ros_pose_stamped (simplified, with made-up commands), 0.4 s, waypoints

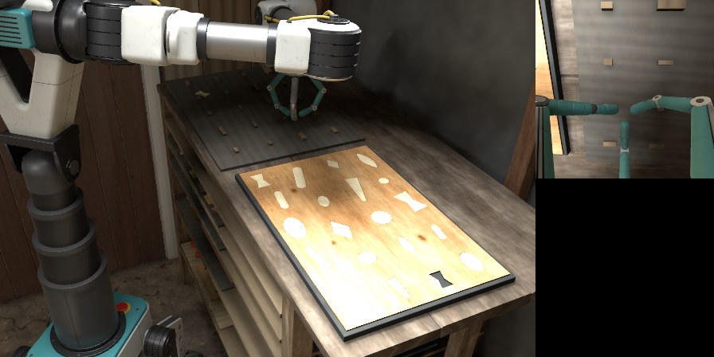R 422 -453 34, -4 -1 -100, 98 17 -4, 23, tips 0 -18 168, 16 9 167, -16 9 168. Base. Camera -826 -747 716, 80 23 -56, 28 -96 0
pose: {position: {x: 0.4220, y: -0.4531, z: 0.0336}, orientation: {x: -0.643, y: -0.765, z: 0.017, w: 0.013}}
gripper: {position: 0.0230}
thumb: {thumb_x: 0.0000, thumb_y: -0.0178, thumb_z: 0.1679}
index: {index_x: 0.0155, index_y: 0.0086, index_z: 0.1674}
middle: {middle_x: -0.0157, middle_y: 0.0090, middle_z: 0.1676}
base: {forward: 0.0000, left: 0.0000, turn_left: 0.000}

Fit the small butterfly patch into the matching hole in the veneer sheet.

pose: {position: {x: 0.5026, y: -0.3085, z: 0.0336}, orientation: {x: -0.648, y: -0.761, z: 0.012, w: 0.011}}
gripper: {position: 0.0227}
thumb: {thumb_x: 0.0000, thumb_y: -0.0178, thumb_z: 0.1680}
index: {index_x: 0.0158, index_y: 0.0087, index_z: 0.1676}
middle: {middle_x: -0.0159, middle_y: 0.0091, middle_z: 0.1678}
base: {forward: 0.0000, left: -0.0002, turn_left: 0.000}
